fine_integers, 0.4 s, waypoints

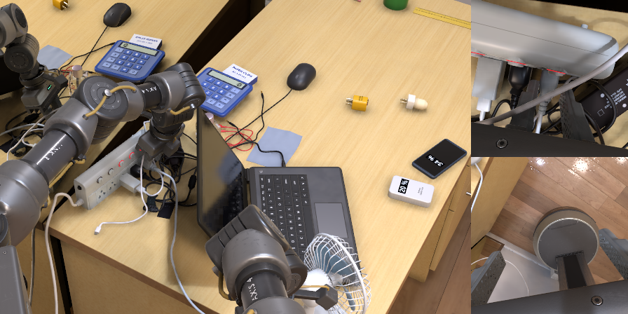R 456 41 297, 0 0 -100, 0 -100 0, 110. L 441 750 46, -19 27 -94, 82 57 0, 25. Camera 180 -559 1337, 24 68 -69, 95 -31 3
45557,4097,29681,31403,0,-11,11000,44138,75032,4578,-13097,-25101,-2251,2548

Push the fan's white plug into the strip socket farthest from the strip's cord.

45557,4007,29688,31412,-9,-6,11000,44426,74541,11200,-13065,-25167,-2226,4050
